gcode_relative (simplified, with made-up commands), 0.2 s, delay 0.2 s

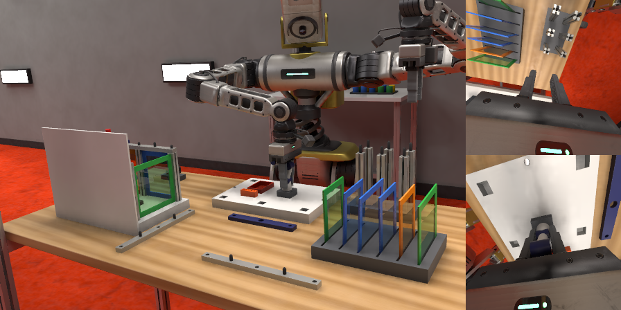R 365 57 67, 0 -1 -100, 100 -8 0, 25. L 380 400 315, 0 0 -100, -100 9 0, 29. Base. Camera 1548 579 477, -84 -49 -24, -49 87 -7

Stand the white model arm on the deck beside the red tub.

T1 G91 G1 X0.0 Y0.0 Z-4.3 A0.0 B0.0 C0.0 S0.0
